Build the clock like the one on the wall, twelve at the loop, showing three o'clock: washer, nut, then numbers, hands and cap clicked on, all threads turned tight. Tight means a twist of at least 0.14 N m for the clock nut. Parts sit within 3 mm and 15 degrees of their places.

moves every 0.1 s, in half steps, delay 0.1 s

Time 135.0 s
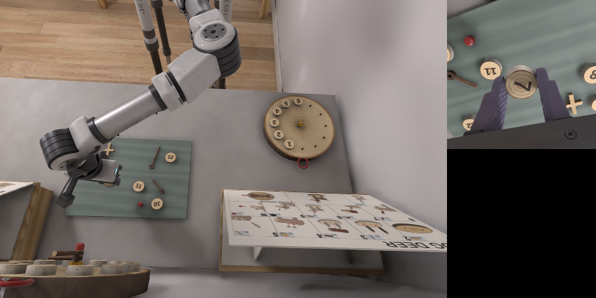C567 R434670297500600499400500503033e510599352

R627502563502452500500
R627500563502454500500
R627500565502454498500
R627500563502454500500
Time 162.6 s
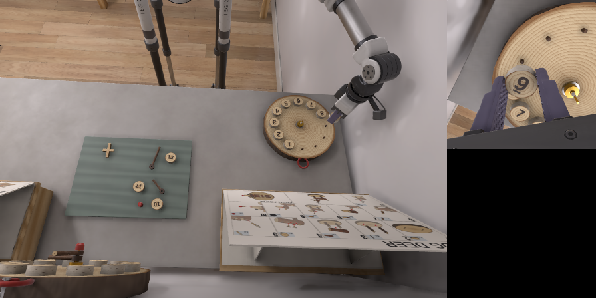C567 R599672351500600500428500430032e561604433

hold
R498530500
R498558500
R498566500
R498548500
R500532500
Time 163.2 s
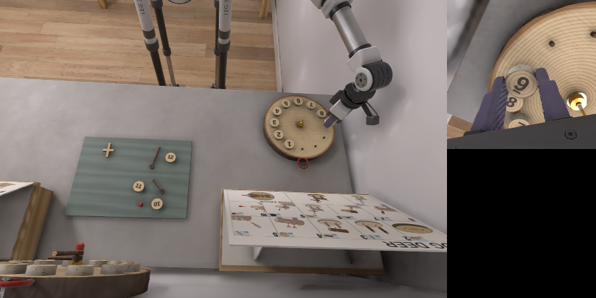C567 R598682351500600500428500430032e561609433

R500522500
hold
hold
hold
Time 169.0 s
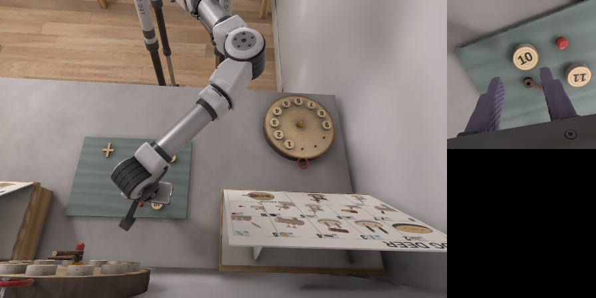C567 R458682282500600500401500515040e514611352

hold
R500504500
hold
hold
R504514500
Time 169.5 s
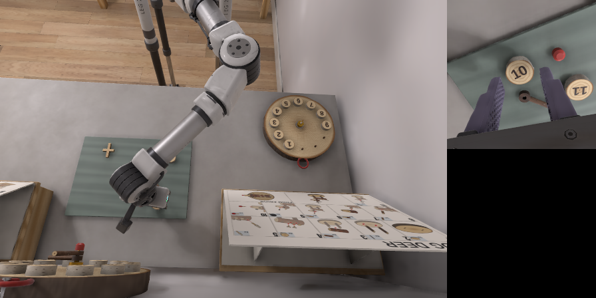C567 R457685282500600500401500516040e514612352

R504528500
R504538500
R500534500
R502522500
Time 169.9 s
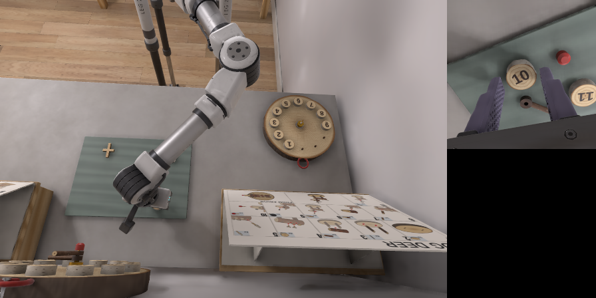C567 R458690282500600500401500516040e514615352

hold
hold
R500500500500500500482
hold
hold
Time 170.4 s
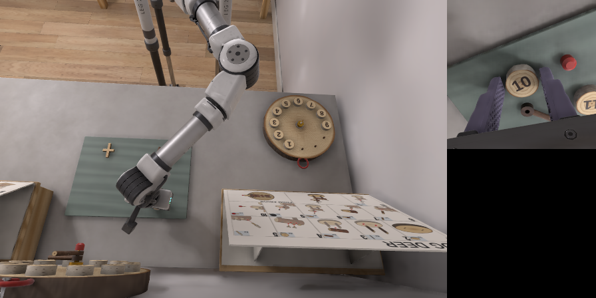C567 R458692282500600500401500516040e514615352

hold
hold
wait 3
R500486500
R500468500
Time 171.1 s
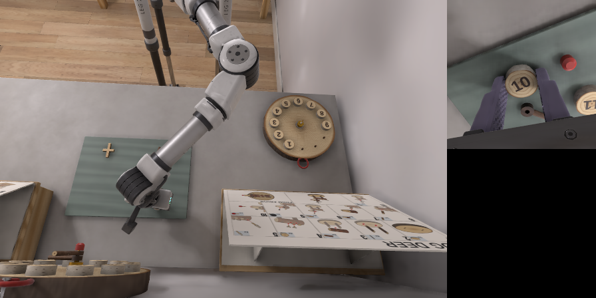C567 R458692282500600500401500516033e514615352

R510438505500502500500
R525418511e527464517
R559414529500504500500
R590428543
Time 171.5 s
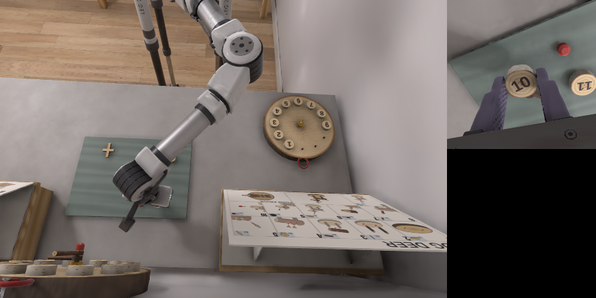C567 R461679283500600499401500517033e520608356

R615454556502504500500
R623476561
R629494561502504500500
R629500561
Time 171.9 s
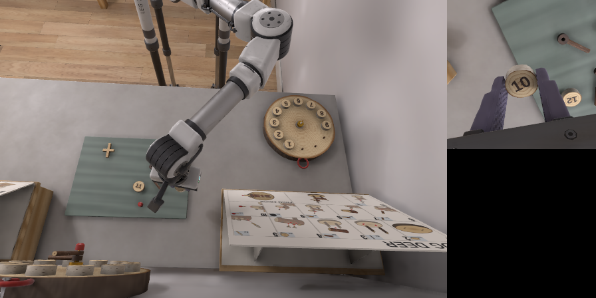C567 R483670294500600500402500519033e537603371

R629500559500502500500
R627500559500502500500
R627500557500504500500
R627502557
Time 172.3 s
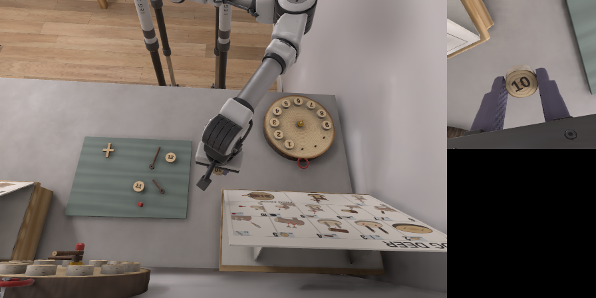C567 R509670306500600499402500521033e550603390

R627500555502504500500
R627500553
R628500551500502500500
R628500551500502500500
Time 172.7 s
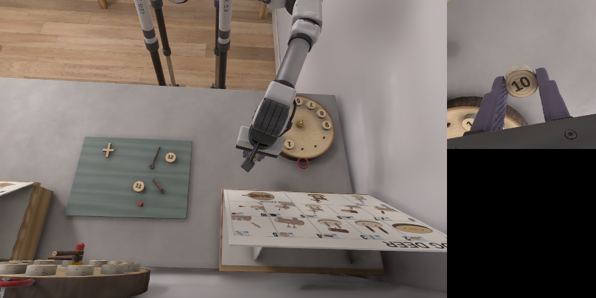C567 R535670317500600500403500524033e557603407

R628500551500504500500
R628500551
R628500549500504498500
R628500547
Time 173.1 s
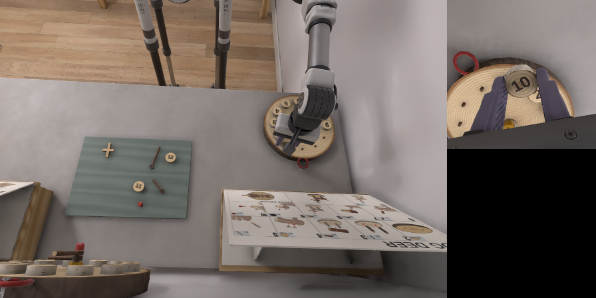C567 R561670327499600500403499526033e560604419

R628500547500502500500
R624502547500502500500
R606504540
R579506528498504498500
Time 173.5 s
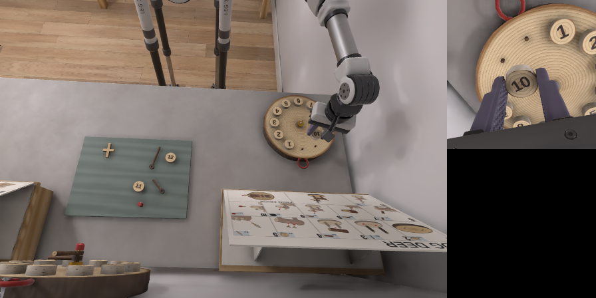C567 R586671336499600500404499527033e561606424

R547506516
R526506507
R510504503
hold
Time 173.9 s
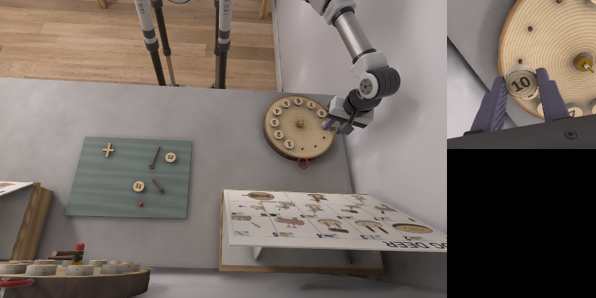C567 R595672340500600500404500529033e561607424

hold
hold
hold
R498530500
R498558500
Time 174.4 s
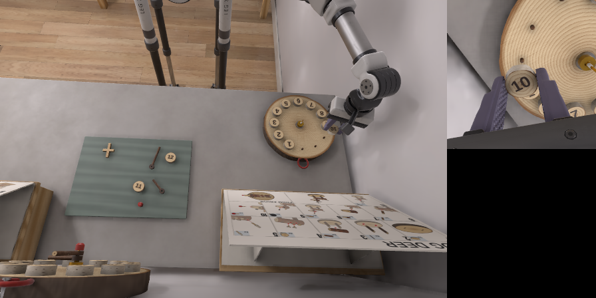C567 R595673340500600500404500529033e561608424

R498566500
R498550498
R500532498
R498522500
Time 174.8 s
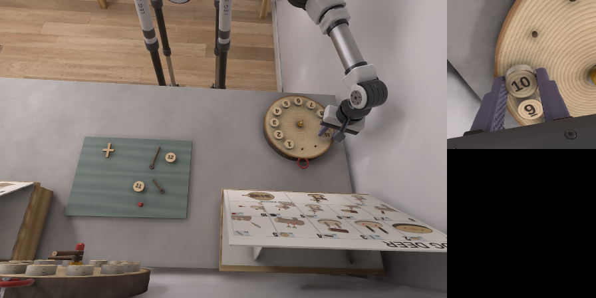C567 R595684339500600500404500529033e561613424

R500510500
hold
hold
R500514500
R500526500
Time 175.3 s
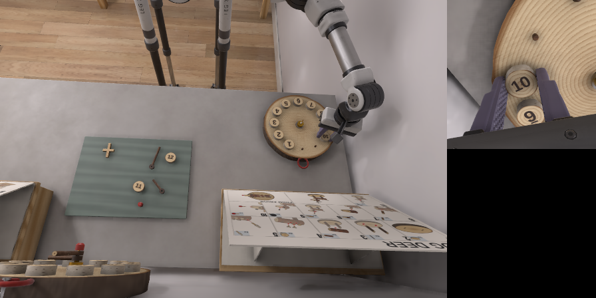C567 R595686339500600500404500529033e561614424

R500526500
R500526500
hold
hold
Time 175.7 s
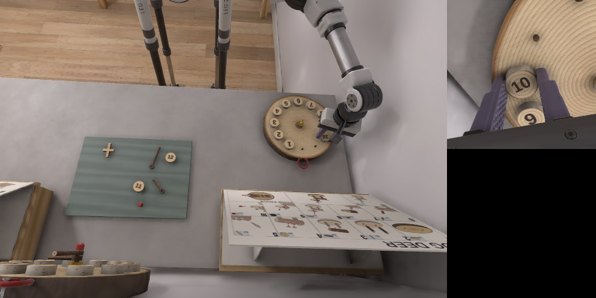C567 R595687339501600499404501529033e561615423

hold
R500508500
R500500500
R500498500
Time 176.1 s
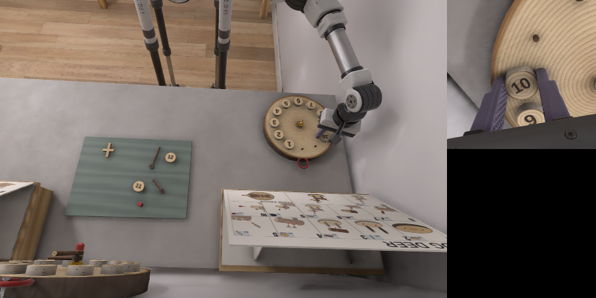C567 R595687340501600500404501529032e561615424

hold
hold
hold
hold
R500498500500498502510
R500496500500498502508
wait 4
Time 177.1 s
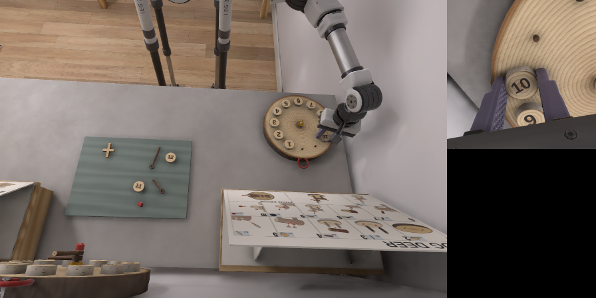C567 R595687340500600500404501529032e561615424

hold
hold
hold
hold
hold
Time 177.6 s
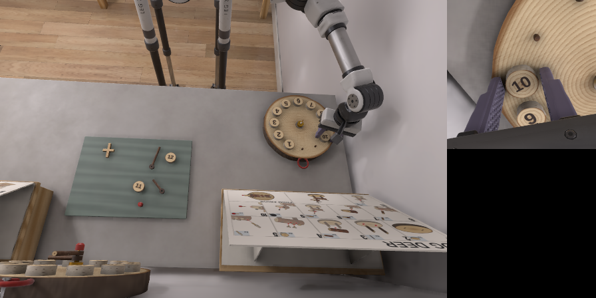C567 R595687340500600500404500528040e561615424

R500488500
R496470500502502500500
R482444495500508500500
R461430488500516500500e498466508
R425440478500520500500e498470506
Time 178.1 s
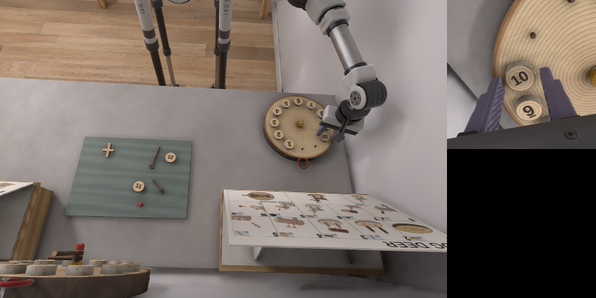C567 R593679339500600500405500531040e561610424

R394464468500522500500e498480498
R374486463500522500500
R370496463502520500500
R370500461502520500500
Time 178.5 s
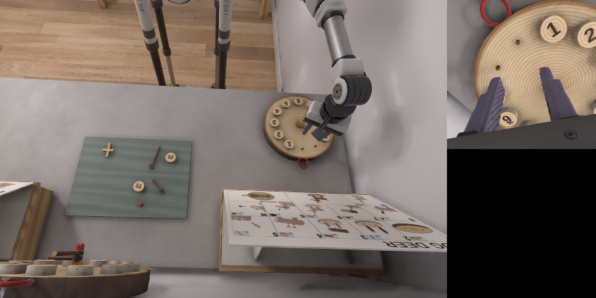C567 R572672333500600500411501545040e561606423

R370500461500520502500
R370500461500522502500
R370500463500522500500
R370500461500522500500
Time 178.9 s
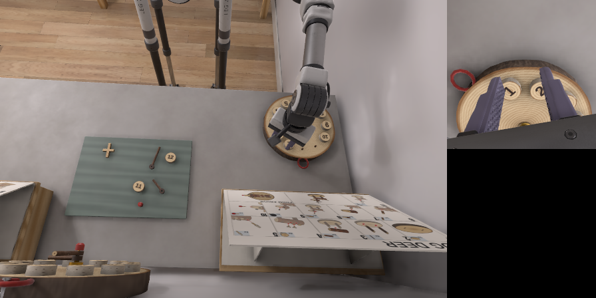C567 R545672325500600500418500558040e559605413

R370500461500520500500
R370500461500520502500
R370500461500520502500
R370500461500520502500
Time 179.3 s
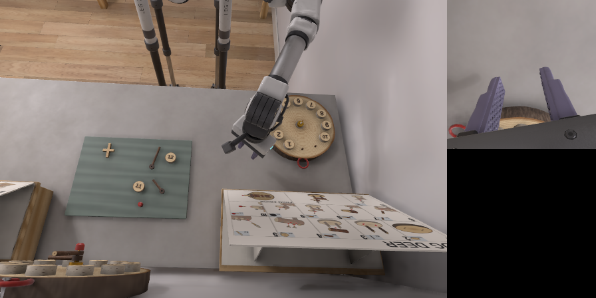C567 R519672317500600500427500569040e554604399

R370500461500522500500e460508414
R370500461500522500500
R372500461500520500500
R372500461500520500500
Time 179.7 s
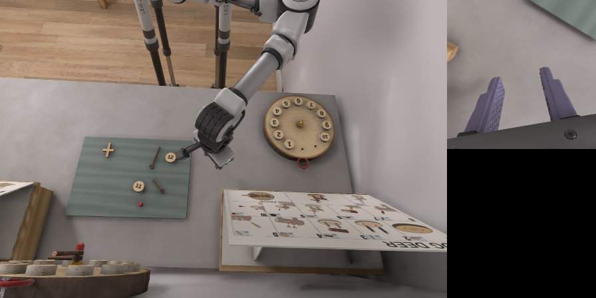C567 R493672310500600500438500579040e545605381

R370500461500522500500
R370502461500522500500
R370506461498520502500
R372516461498520502500
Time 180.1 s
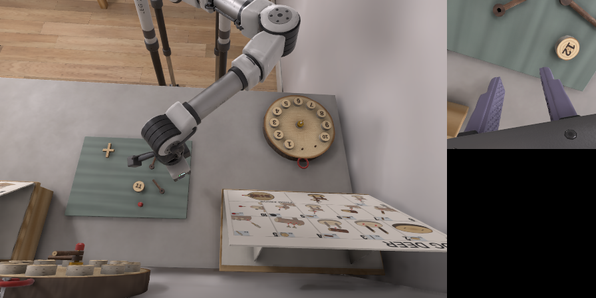C567 R467673302501600501450500587040e529606363

R378528464500520502500
R403544471500520500500
R437554481498518500500
R470546490
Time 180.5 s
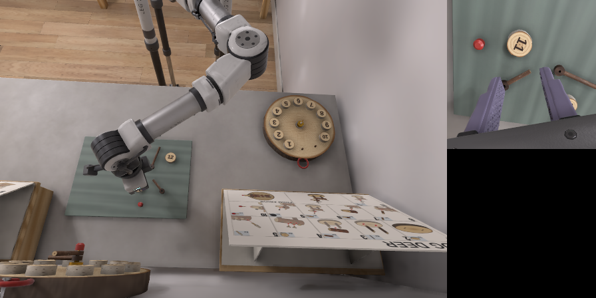C567 R445679296500600501463500593040e514611352

R490528495
R500512500
hold
R500500500
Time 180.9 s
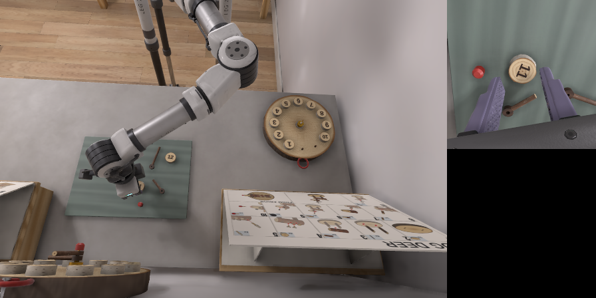C567 R442685295500600500465500594040e513613351

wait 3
R500512500
R498526502
R498538502
R500536500
